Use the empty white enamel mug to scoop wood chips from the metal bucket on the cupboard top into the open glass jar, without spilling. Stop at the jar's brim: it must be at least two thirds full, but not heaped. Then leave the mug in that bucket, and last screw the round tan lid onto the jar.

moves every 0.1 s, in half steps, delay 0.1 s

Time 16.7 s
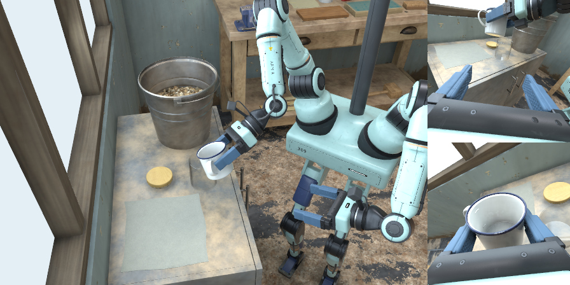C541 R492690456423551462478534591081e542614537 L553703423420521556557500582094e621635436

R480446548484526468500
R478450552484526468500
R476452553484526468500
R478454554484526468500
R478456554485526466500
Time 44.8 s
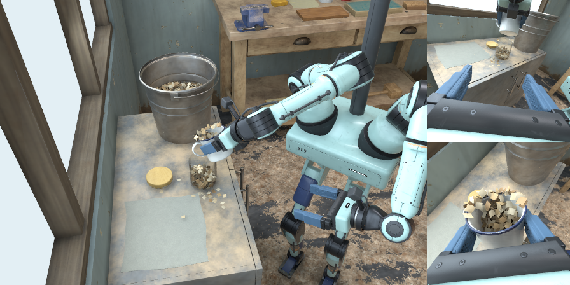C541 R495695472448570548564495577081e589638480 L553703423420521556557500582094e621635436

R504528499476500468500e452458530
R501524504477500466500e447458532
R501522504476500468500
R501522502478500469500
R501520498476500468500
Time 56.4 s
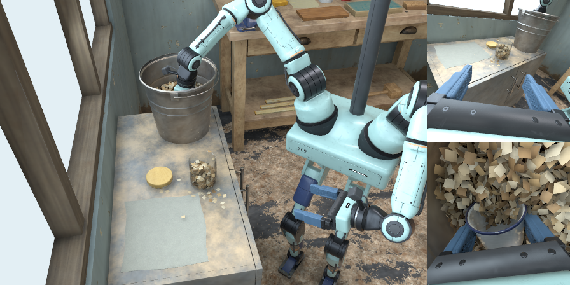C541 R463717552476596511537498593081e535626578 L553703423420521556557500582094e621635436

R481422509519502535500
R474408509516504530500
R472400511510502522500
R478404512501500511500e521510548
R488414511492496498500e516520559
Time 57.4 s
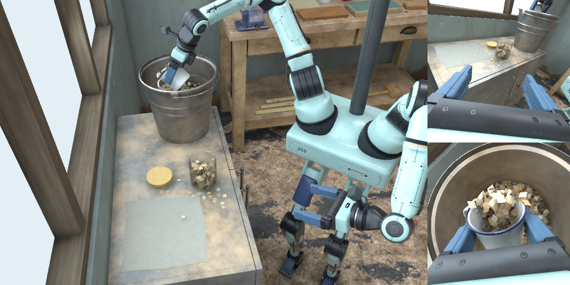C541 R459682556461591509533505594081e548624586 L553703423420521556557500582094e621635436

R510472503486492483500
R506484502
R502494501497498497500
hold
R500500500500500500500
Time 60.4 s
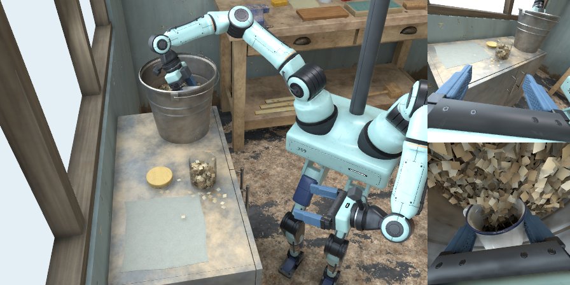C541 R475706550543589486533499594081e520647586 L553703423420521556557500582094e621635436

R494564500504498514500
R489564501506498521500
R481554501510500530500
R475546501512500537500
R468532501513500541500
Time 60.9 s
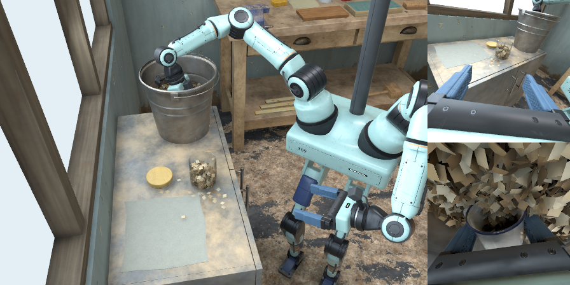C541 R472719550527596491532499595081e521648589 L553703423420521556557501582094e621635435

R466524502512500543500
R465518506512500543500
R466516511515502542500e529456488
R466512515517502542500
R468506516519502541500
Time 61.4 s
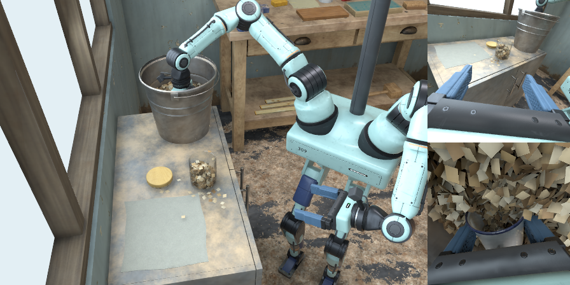C541 R467722550500600500532500595081e526641588 L554703423420521556557500582094e621635436

R473494515519502543500
R475480514519502543500
R481464513519502543500
R485448510517502541500
R483430508517504541500
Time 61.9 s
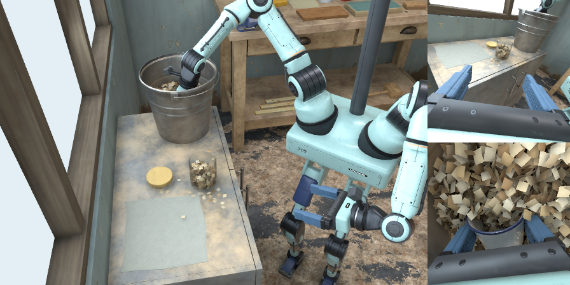C541 R462716552466593514534498594081e538625578 L553703423420521556557500582094e621635436

R479416506518504537500
R475404507516504532500
R472400509512504524500e529494521
R478404510504502514500e525508543
R488412511495496503500
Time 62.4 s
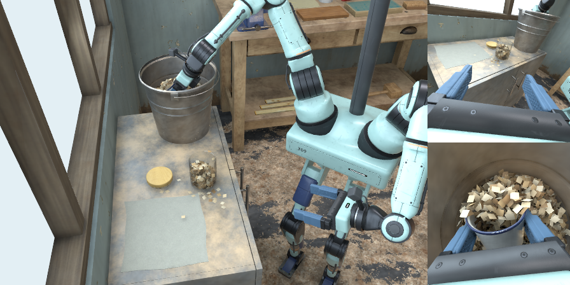C541 R457695554447581524537497593081e547619577 L553703423420521556557501582094e621635436

R501424511486492490500
R509434511479488479500
R516444509475486472500
R517450507474484469500
R517456505477486472500
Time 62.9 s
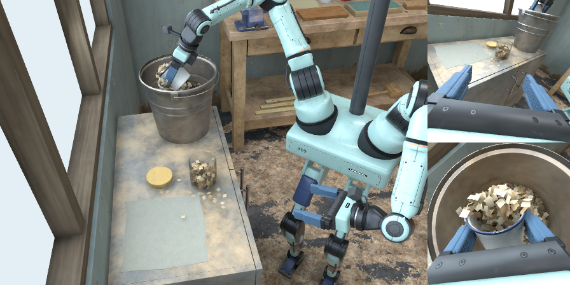C541 R459681556457590509530505595081e549624588 L553703423420521556557500582094e621635436

R513464504481490478500
R508478502489494486500
hold
hold
hold
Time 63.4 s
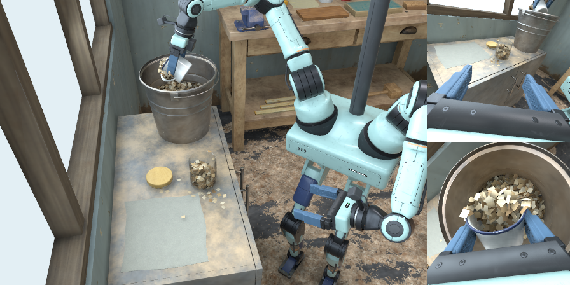C541 R461675557469595497525512596081e546628591 L553703423420521556557500582094e621635436

hold
hold
hold
hold
hold
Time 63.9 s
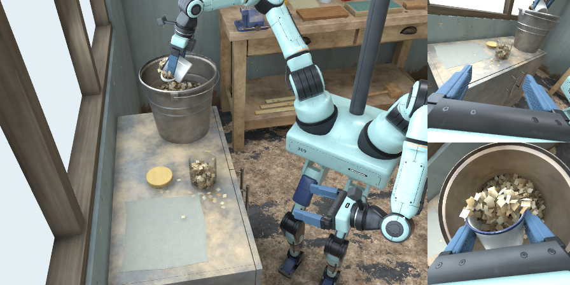C541 R461675557469595497525512596081e546628591 L553703423420521556557500582094e621635436

hold
hold
hold
R497488489491496495500
R494484484484492491500
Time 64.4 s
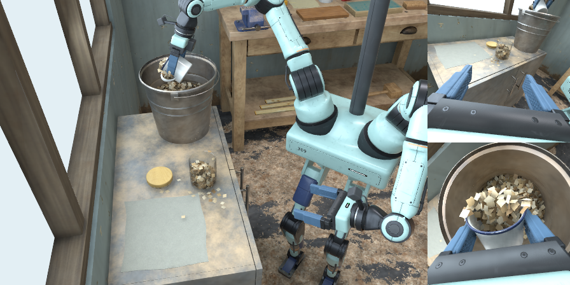C541 R461675557469595495524513596081e546628591 L553703423420521556557500582094e621635436

R501508504486494492500
R510534530
R505510512
R494470479
R496482484
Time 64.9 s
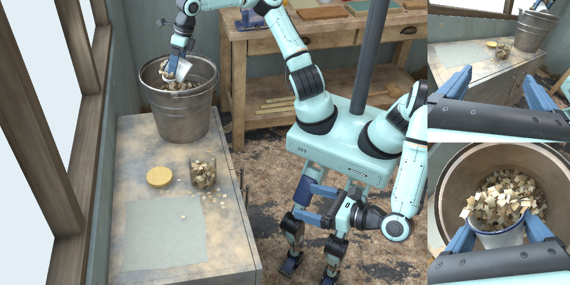C541 R461675557473596488522518596081e544630593 L553703423420521556557501582094e622635436

R507526519e510516524
R509530526e511518528
R501498502e499506504
R494478484e491492487
Re495494490
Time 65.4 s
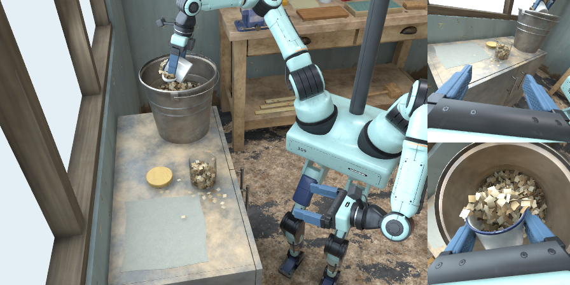C541 R461676557473596489522518596081e545632594 L553703423420521556557500582094e622635436

hold
hold
hold
hold
hold
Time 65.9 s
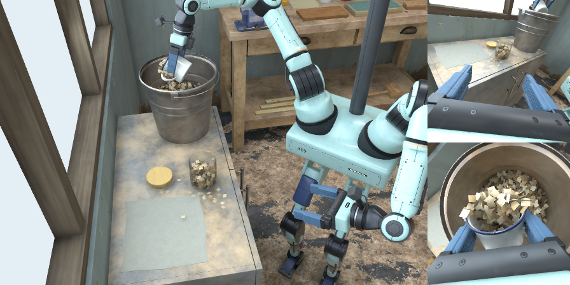C541 R461676557473596489523518596081e544631594 L553703423420521556557500582094e621635436

R512484495496500491500
R521480494492500483500
R502520499494500486500
R479564506
R491526504
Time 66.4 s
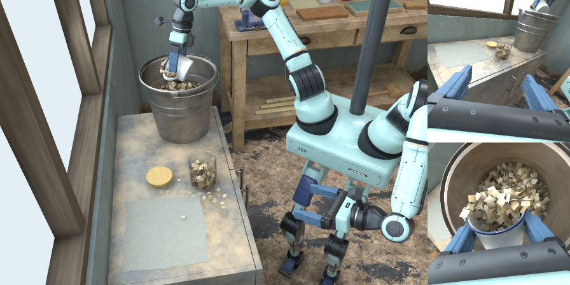C541 R462677557480597486524519595081e543631593 L553703423420521556557501582094e621635436

R516460494
R511474497500500500500
R486538504
R491522504
R512462495
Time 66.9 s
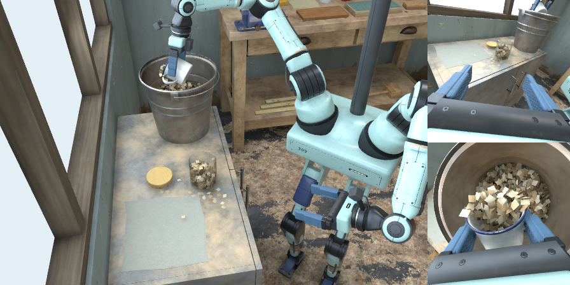C541 R460681557481597486524519595081e541633593 L553703423420521556557500582094e621635436

R509474496
R488540505
R481546507
R498496501
R514464496
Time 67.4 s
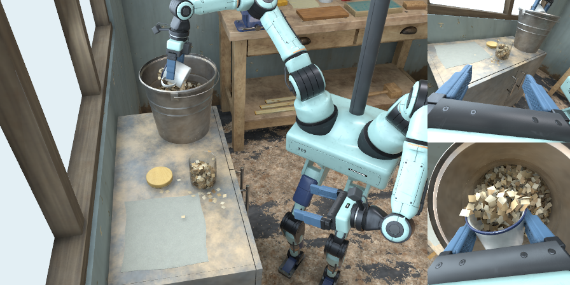C541 R460682557481597486524519595081e541633593 L553703423420521556557500582094e621635436

hold
R505494497
hold
hold
hold
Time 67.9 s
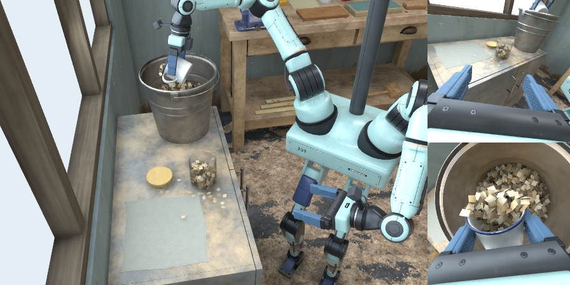C541 R462678557481597486524519595081e542631592 L553703423420521556557500582094e621635436

hold
hold
hold
R500490500505502506500
R502478499511506514500
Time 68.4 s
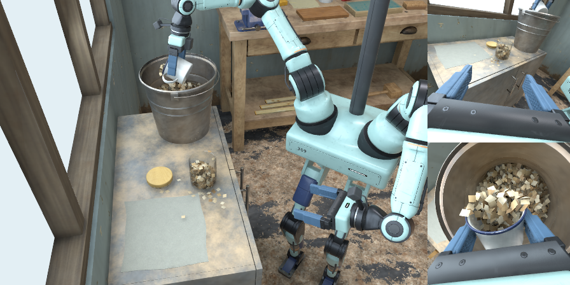C541 R462677557480597486524518595081e542631592 L553703423420521556557500582094e621635436

R502464501519512522500
R503456503521516527500
R502452507525516530500e539470487
R502450507525516530500
R503448503526516531500
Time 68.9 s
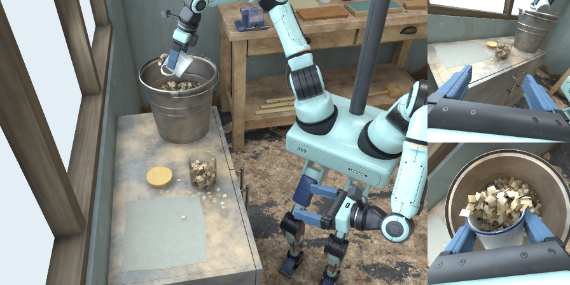C541 R462669558462592504531509595081e550625590 L553703423420521556557500582094e621635436

R506446495525516530500
R514448473523516528500
R523450450520516525500
R531462422516512517500
R536472404510510509500
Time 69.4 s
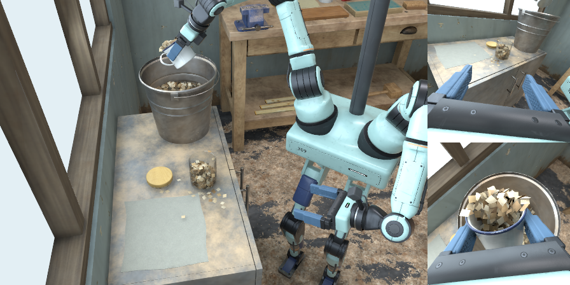C541 R466656550444578527543500590081e556618582 L553703423420521556557500582094e621635436

R539484395505506506500
R540492393503506505500
R540498393503506505500
R540504391505506506500
R538516392505506506500
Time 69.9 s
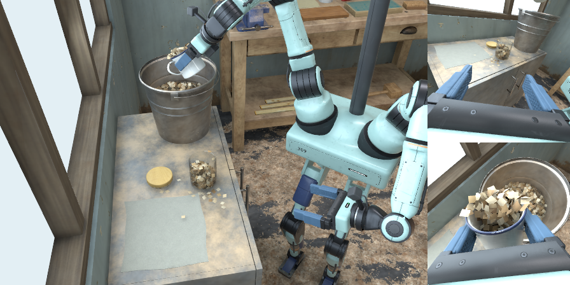C541 R475654528442575532547499588081e553614571 L553703423420521556557500582094e621635436

R537530396505506506500
R535546402503506503500
R534556406503506503500
R533562410503506505500
R532566412505506506500
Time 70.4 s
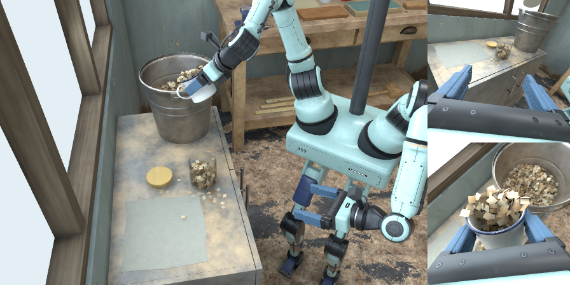C541 R484665503441571538552498585081e547612549 L553703423420521556557500582094e621635436

R531572415505506506500
R528574419503506505500
R527574422503506505500
R526570426505506506500
R525570428505504506500e502528401
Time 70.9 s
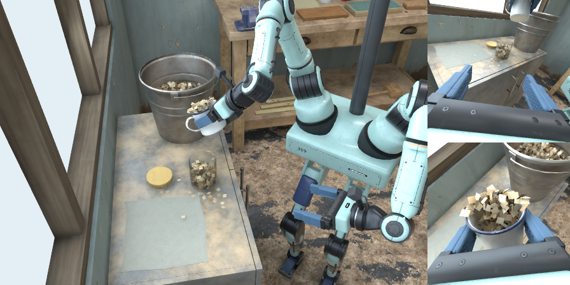C541 R490680486440568543556498583081e544614531 L553703423420521556557500582094e621635436

R524568432503504505500
R520566445497502497500
R516560461490502485500
R508548481483502474500
R504536493480500469500
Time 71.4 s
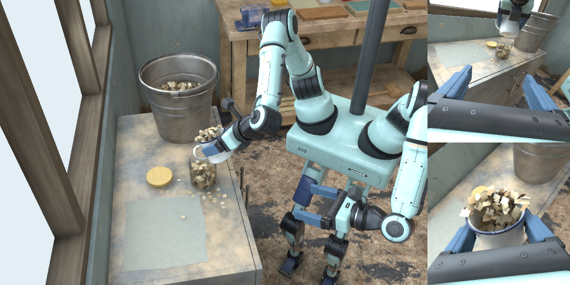C541 R494695473444570543559497581081e544620513 L553703422420521556557500582094e621635436

R501524502478500469500
R503520503479500467500
R503520503479500467500
R502520501479500467500
R500518500478500469500
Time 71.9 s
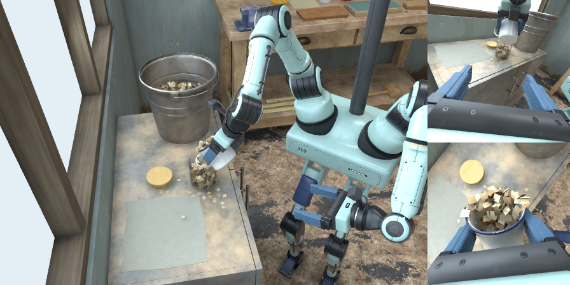C541 R495702473467590529557495582081e539620520 L553703423420521556557500582094e621635436

R500516500476500468500
R500514500477500466500
R498510501479500467500
R496506501479500467500
R497506503478500469500
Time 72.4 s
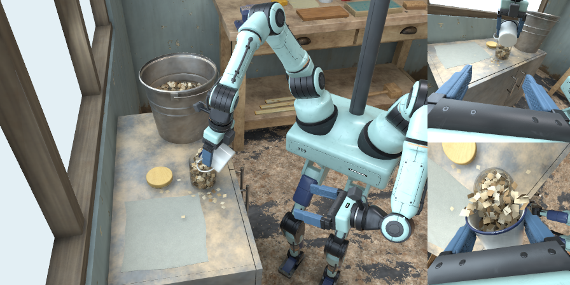C541 R495705473492599512556494583081e535620526 L553703423420521556557500582094e621635436

R497504503478500469500
R497502503480500469500
R496498501481500472500
R496498501483500474500
R498496501484500477500
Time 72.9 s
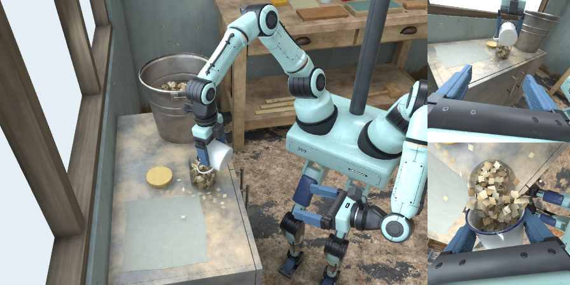C541 R494706473514599497555495583081e532622528 L553703423420521556557500582094e621635436

R497496503486500477500
R498496501485502479500
R498496501485502479500
R498496501485500479500
R497496503486500477500
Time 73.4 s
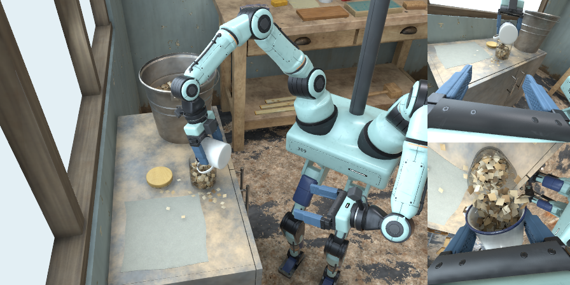C541 R493705474531594486554495584081e528625530 L553703423420521556557500582094e621635436

R495496503486500477500
R495496503486500477500
R495496503486500477500
R495496503485500479500
R495496503487500481500
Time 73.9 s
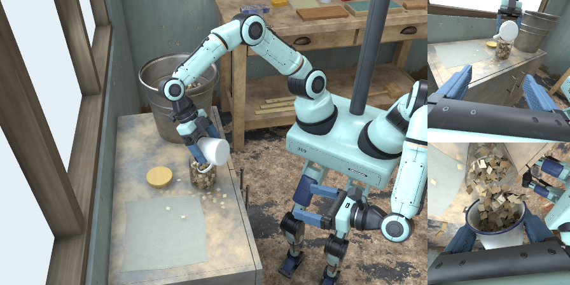C541 R492704474549583475553494585081e521630530 L553703423420521556557500582094e621635436

R497496503489500486500
R499498502494500492500
hold
R500498500
hold
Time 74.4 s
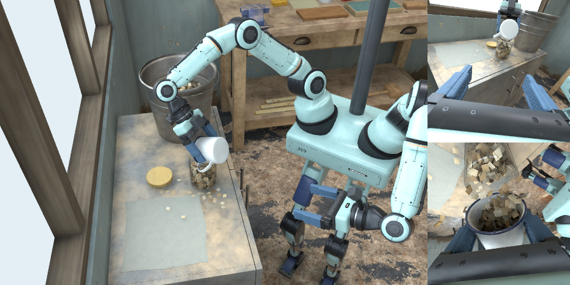C541 R492704475554579471553495585081e519632530 L553703423420521556557500582094e621635436

hold
hold
R500500500
hold
hold
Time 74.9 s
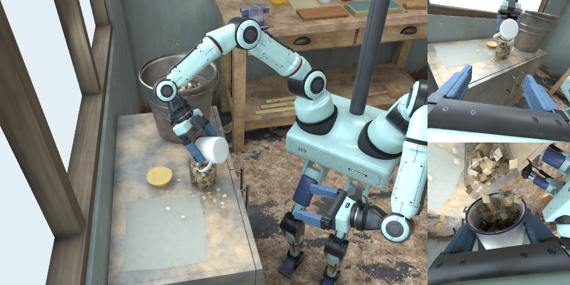C541 R492704475554579471553495585081e519632530 L553703423420521556557500582094e621635436

hold
hold
hold
hold
hold
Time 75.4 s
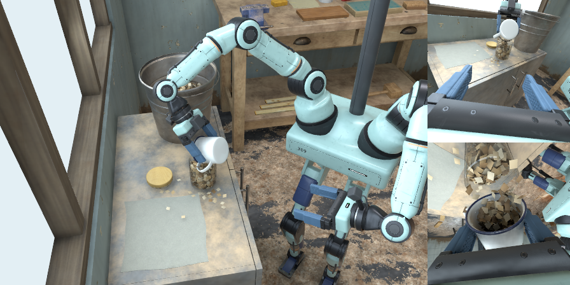C541 R492704475554579471553495585081e519632530 L553703423420521556557500582094e621635436

hold
hold
hold
hold
hold
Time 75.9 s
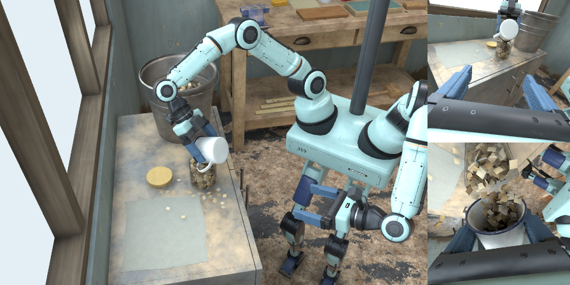C541 R492704475554579471553495585081e519632530 L553703423420521556557500582094e621635436

hold
hold
hold
hold
hold
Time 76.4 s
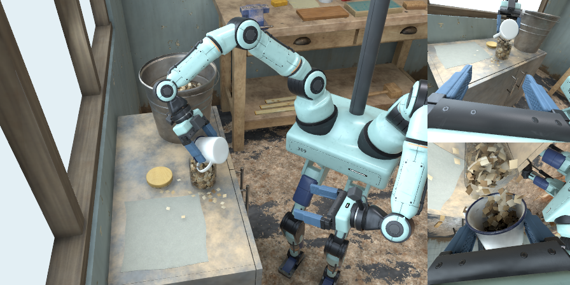C541 R492704475554579471553495585081e519632530 L553703423420521556557500582094e621635436

hold
hold
hold
hold
hold
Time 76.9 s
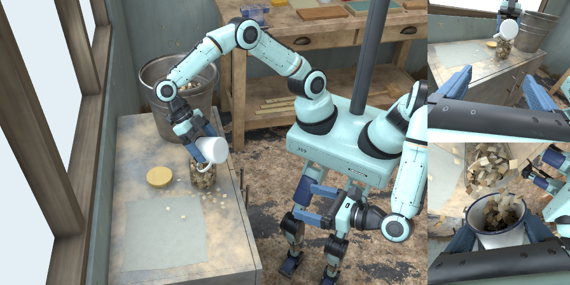C541 R492704475554579471553495585081e519632530 L553703423420521556557500582094e621635436

hold
hold
R498498501495500490500
R495498503489500482500
R493498504484500477500
R494498505485500475500
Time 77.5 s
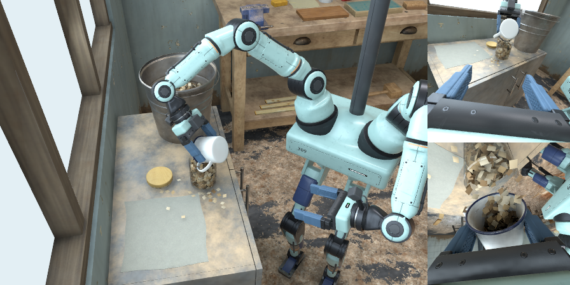C541 R491703475559574468552495585081e516636531 L553703423420521556557500582094e621635436

R494498505485500475500
R494498505484500477500
R495498503488500484500
hold
R500498500
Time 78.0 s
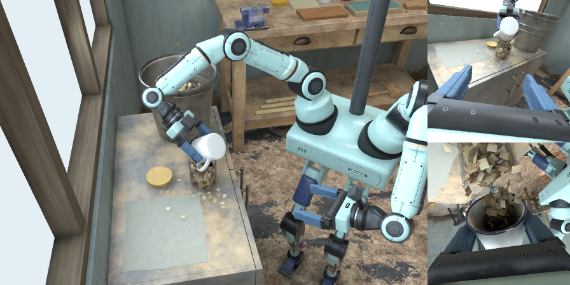C541 R490703476570559461551496586081e511642531 L553703423420521556557500582094e621635436

hold
hold
hold
hold
hold
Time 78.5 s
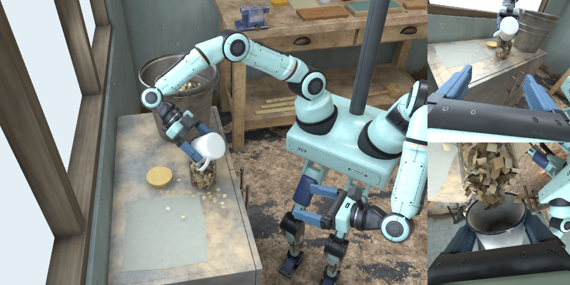C541 R490703476571559460551496586081e511643531 L553703423420521556557500582094e621635436

hold
hold
hold
hold
hold
hold
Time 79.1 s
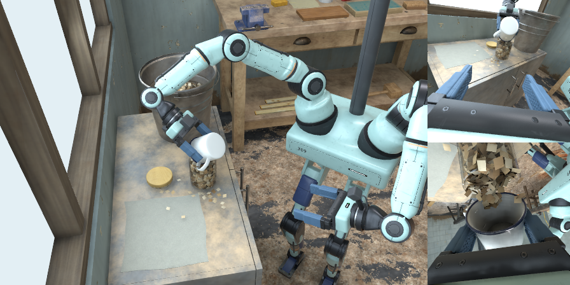C541 R490703476571559461551496586081e511643531 L553703423420521556557500582094e621635436

hold
R502500499504500507500
R505500497511500514500
R508498494516500523500
R510496495521500529500
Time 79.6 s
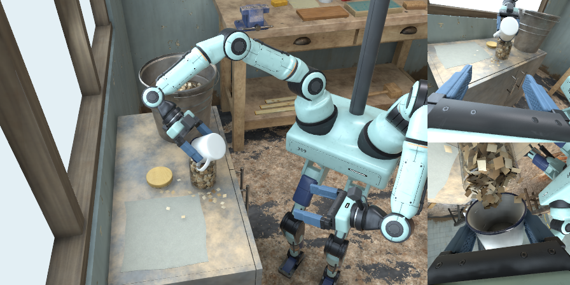C541 R491703476567564463552495585081e514639531 L553703423420521556557500582094e621635436

R510496495521500533500
R510496495521500533500
R507496496521500533500
R505496497521500533500
R505496497523500534500
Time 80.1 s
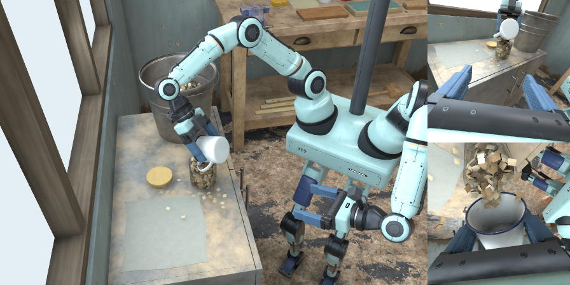C541 R493703474550583474553495585081e521630531 L553703423420521556557500582094e621635436

R505496497523500534500
R505496497523500534500
R503496497521500533500
R503496497521498533500
R503494497521498533500
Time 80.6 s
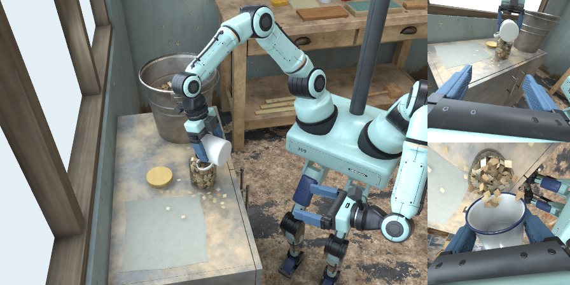C541 R494702474523597492555494583081e531622530 L553703423420521556557500582094e621635436

R504496499523500534500
R505496497523500534500
R505494497523500534500
R503494497521500533500
R503492497521500533500
